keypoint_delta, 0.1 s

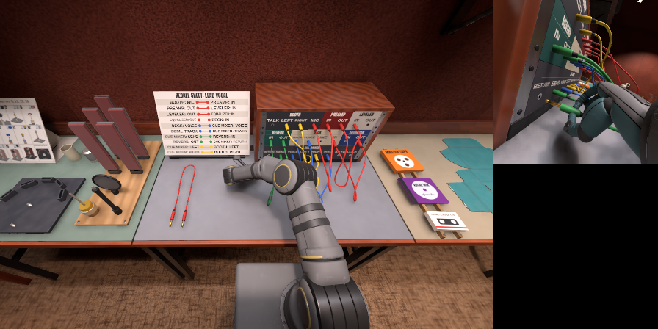R 110 666 569, 41 73 55, 88 -48 -2, 2, tips 15 27 90, 16 47 92, 5 38 53. Base. Head 0 49. Camera 711, 0 75 66, 100 0 0

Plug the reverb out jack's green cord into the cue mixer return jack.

R500501505504497500497501500t501506498i501495497m500500500 B500500500
